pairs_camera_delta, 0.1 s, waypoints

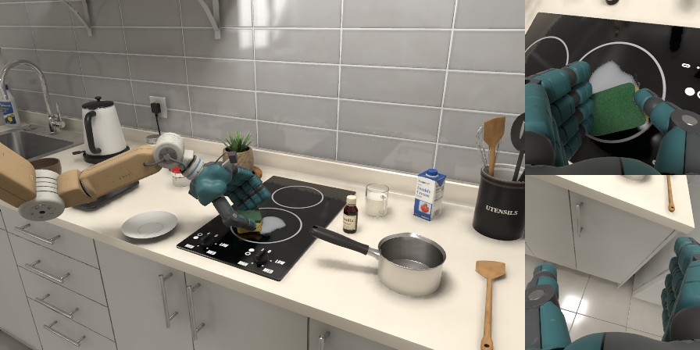R 116 333 537, 38 22 90, 93 -11 -36, 156, tips 0 -96 181, 43 93 184, 14 93 184, -14 93 184, -43 93 184. L -33 94 1124, 73 58 35, -12 62 -77, 59, tips 0 45 180, 43 -40 184, 14 -40 184, -14 -40 184, -43 -40 184. Camera 1488, -3 -92 -39

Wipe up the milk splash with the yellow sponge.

R: position x=+1 y=+0 z=+0 rotation rx=+0.0 ry=+0.0 rz=+0.0 | L: position x=+16 y=+9 z=-18 rotation rx=-0.3 ry=+0.0 rz=+0.2 grip=-5 thumb thumb_x=+0 thumb_y=-3 thumb_z=-1 index index_x=+0 index_y=+0 index_z=+0 middle middle_x=+0 middle_y=+0 middle_z=+0 ring ring_x=+0 ring_y=+1 ring_z=+0 little little_x=+0 little_y=+2 little_z=+0
